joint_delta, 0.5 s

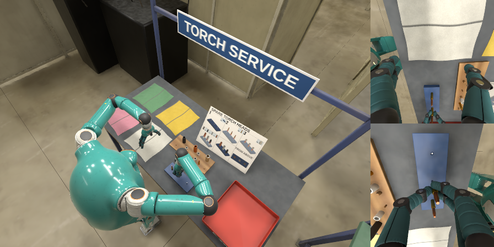R joints 76 69 -67 128 92 -87 -107, 332 -200 933, -9 0 -100, -100 -2 9, 0, tips 0 -8 145, 12 5 145, -12 12 147. L joints 82 50 -58 123 -88 99 84, 341 94 988, -1 -1 -100, 100 -10 -1, 126, tips 0 75 145, 12 -74 147, -12 -74 147. Torso joints 483. Base. Camera 6 -566 2166, 41 41 -82, 70 -71 0

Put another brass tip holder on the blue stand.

R492498495502490505502500t500504498i500500500m500492497 B500500500
